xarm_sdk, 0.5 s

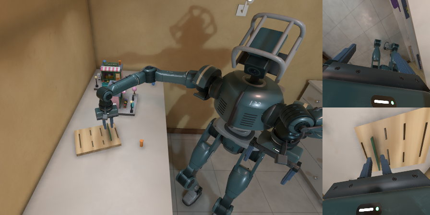R 468 -517 862, 0 1 -100, 91 -41 0, 25. L 360 211 1110, 0 0 -100, 0 -100 0, 110. Base. Camera 898 208 1624, -61 -51 -60, -68 73 7
right.set_servo_cartesian([467.7, -516.7, 861.9, -179.8, -0.3, 65.7])
right.set_gripper_position(191)
left.set_servo_cartesian([359.5, 211.2, 1109.9, 180.0, 0.0, 0.1])
left.set_gripper_position(850)
base.move(0.0, 0.0, 0.0)

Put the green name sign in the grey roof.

right.set_servo_cartesian([468.6, -515.8, 828.2, -179.8, 0.2, 65.7])
